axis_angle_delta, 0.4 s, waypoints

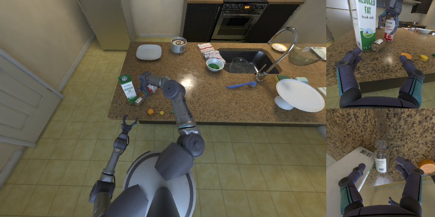R 477 -271 997, 23 15 -96, -95 -19 -26, 52, tips 0 -32 96, 8 31 97, -8 31 97. L 389 -104 980, 56 -83 -4, -83 -56 0, 66, tips 0 39 96, 8 -38 97, -8 -39 97. Camera 28 -46 1621, 36 -34 -87, -69 -72 0

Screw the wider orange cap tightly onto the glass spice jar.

right position: 0.0 0.1 -1.1; gripper: 5.2; thumb: 0.0 -0.1 0.0; index: 0.0 0.0 0.0; middle: 0.0 0.0 0.0
left position: 0.0 0.0 -1.0; gripper: 6.6; thumb: 0.0 0.0 0.0; index: 0.0 0.0 0.0; middle: 0.0 0.0 0.0
